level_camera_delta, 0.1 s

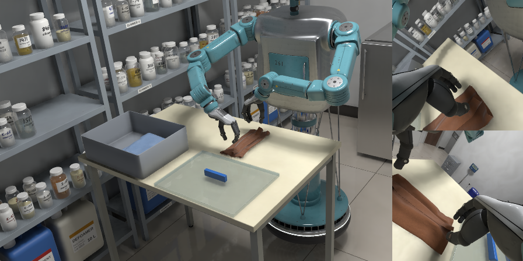R 38 881 1691, 5 100 -4, 76 -7 -64, 35, tips 15 23 124, 21 72 125, 4 73 125. L 161 881 1844, 5 100 -4, 76 -6 -64, 39, tips 15 -20 124, 21 -74 125, 4 -74 126. Base. Camera 953, -5 44 90, 99 12 0

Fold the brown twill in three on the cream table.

R497499498499500500498t500502499i500497499m500498499 L501499503500500500494t500498500i500504500m500505500 B500500500
